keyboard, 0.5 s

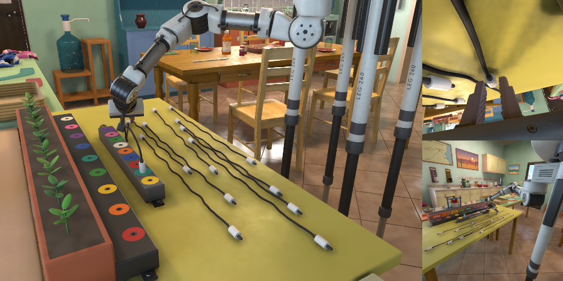R -295 412 1182, -17 67 72, -97 0 -23, 19. Base. Camera 434, 0 38 92, 100 -1 0

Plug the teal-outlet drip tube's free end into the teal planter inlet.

> a1 f4 w2 x19
